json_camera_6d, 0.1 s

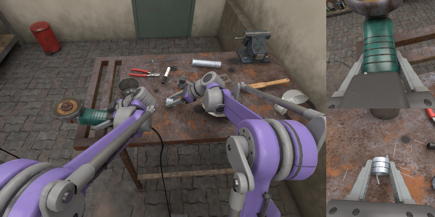R 32 -33 826, -67 27 69, 29 -77 57, 35. L -258 48 700, -79 32 52, 8 -79 61, 60. Camera 665, 0 -60 -80
{"right": {"position": [0.032, -0.033, 0.826], "rotation": [-0.687, -0.581, -0.437, 0.285, -0.768, 0.573], "gripper": 0.035}, "left": {"position": [-0.258, 0.048, 0.700], "rotation": [-0.603, -0.525, -0.601, 0.079, -0.789, 0.610], "gripper": 0.060}}

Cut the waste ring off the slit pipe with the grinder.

{"right": {"position": [0.032, -0.031, 0.830], "rotation": [-0.690, -0.579, -0.434, 0.285, -0.768, 0.573], "gripper": 0.000}, "left": {"position": [-0.244, 0.037, 0.693], "rotation": [-0.537, -0.641, -0.548, 0.205, -0.730, 0.652], "gripper": 0.050}}
